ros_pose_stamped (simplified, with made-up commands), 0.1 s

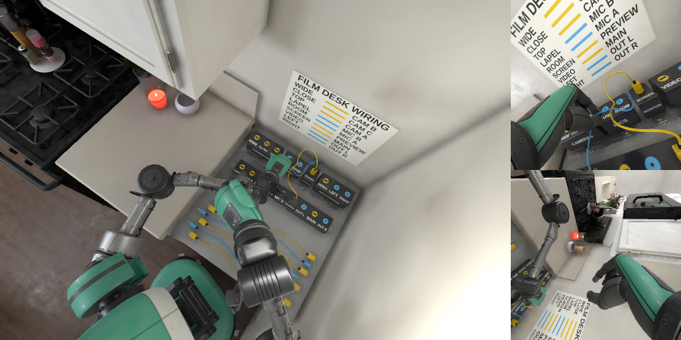R 474 119 509, 70 24 -67, -32 95 1, 10, tips 15 29 125, 15 65 125, 6 44 74, -10 40 66, -21 39 60. L 736 178 114, 40 10 -91, -85 -33 -41, 0, tips 15 -40 125, 17 -52 125, 7 -44 74, -10 -41 66, -22 -39 59. Base. Camera 355 17 1028, 29 22 -93, 77 -63 8
right_pose: {position: {x: 0.4743, y: 0.1186, z: 0.5089}, orientation: {x: -0.148, y: 0.902, z: 0.070, w: 0.401}}
right_gripper: {position: 0.0099}
right_thumb: {thumb_x: 0.0147, thumb_y: 0.0294, thumb_z: 0.1247}
right_index: {index_x: 0.0152, index_y: 0.0646, index_z: 0.1254}
right_middle: {middle_x: 0.0063, middle_y: 0.0440, middle_z: 0.0742}
right_ring: {ring_x: -0.0097, ring_y: 0.0402, ring_z: 0.0658}
right_little: {little_x: -0.0213, little_y: 0.0394, little_z: 0.0597}
left_pose: {position: {x: 0.7363, y: 0.1777, z: 0.1143}, orientation: {x: -0.805, y: 0.554, z: -0.139, w: 0.160}}
left_gripper: {position: 0.0000}
left_thumb: {thumb_x: 0.0146, thumb_y: -0.0399, thumb_z: 0.1255}
left_index: {index_x: 0.0170, index_y: -0.0515, index_z: 0.1254}
left_middle: {middle_x: 0.0065, middle_y: -0.0439, middle_z: 0.0739}
left_ring: {ring_x: -0.0102, ring_y: -0.0406, ring_z: 0.0657}
left_little: {little_x: -0.0216, little_y: -0.0392, little_z: 0.0593}
base: {forward: 0.0000, left: 0.0000, turn_left: 0.000}

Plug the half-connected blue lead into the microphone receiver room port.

right_pose: {position: {x: 0.4744, y: 0.1186, z: 0.5088}, orientation: {x: -0.147, y: 0.902, z: 0.070, w: 0.401}}
right_gripper: {position: 0.0097}
right_index: {index_x: 0.0143, index_y: 0.0642, index_z: 0.1253}
right_middle: {middle_x: 0.0063, middle_y: 0.0436, middle_z: 0.0734}
right_ring: {ring_x: -0.0098, ring_y: 0.0405, ring_z: 0.0656}
right_little: {little_x: -0.0211, little_y: 0.0395, little_z: 0.0597}
left_pose: {position: {x: 0.7504, y: 0.1709, z: 0.1323}, orientation: {x: -0.796, y: 0.553, z: -0.178, w: 0.171}}
left_gripper: {position: 0.0002}
left_thumb: {thumb_x: 0.0149, thumb_y: -0.0469, thumb_z: 0.1240}
left_index: {index_x: 0.0170, index_y: -0.0475, index_z: 0.1244}
left_middle: {middle_x: 0.0065, middle_y: -0.0439, middle_z: 0.0734}
left_ring: {ring_x: -0.0103, ring_y: -0.0406, ring_z: 0.0652}
left_little: {little_x: -0.0207, little_y: -0.0394, little_z: 0.0586}
base: {forward: 0.0000, left: 0.0001, turn_left: 0.000}
